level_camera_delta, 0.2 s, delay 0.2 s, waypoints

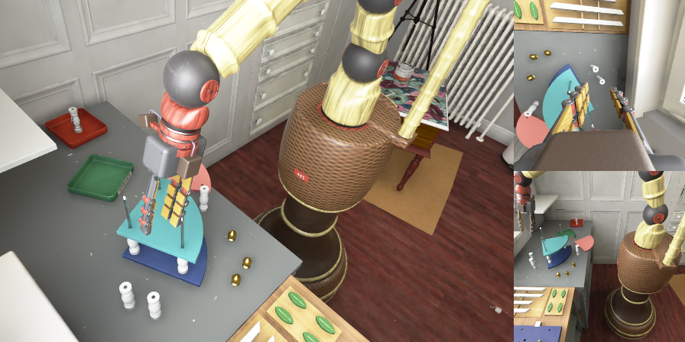R -106 549 406, -18 96 -20, -63 -27 -72, 46. Base. Camera 1628, 10 70 71, 99 -14 0

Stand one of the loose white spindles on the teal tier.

R490560460515498488500 B501500500
